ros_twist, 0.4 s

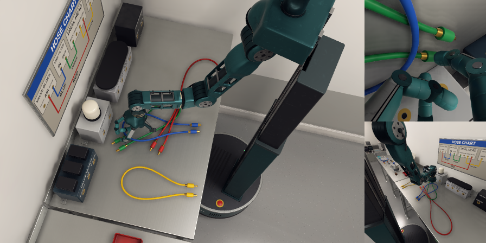R 451 315 32, 29 55 -79, 37 70 62, 32, tips 0 30 107, 19 11 152, -19 11 152. Base. Camera 5 755 1440, 16 -40 -90, -88 -47 5

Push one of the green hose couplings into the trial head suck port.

twist: {linear: {x: 0.000, y: 0.000, z: -0.047}, angular: {x: 0.00, y: 0.00, z: 0.00}}
gripper: {position: 0.032}
thumb: {thumb_x: 0.000, thumb_y: 0.000, thumb_z: 0.000}
index: {index_x: 0.000, index_y: 0.000, index_z: 0.000}
middle: {middle_x: 0.000, middle_y: 0.000, middle_z: 0.000}
cmd_vel: {linear: {x: 0.000, y: 0.000}, angular: {z: 0.000}}
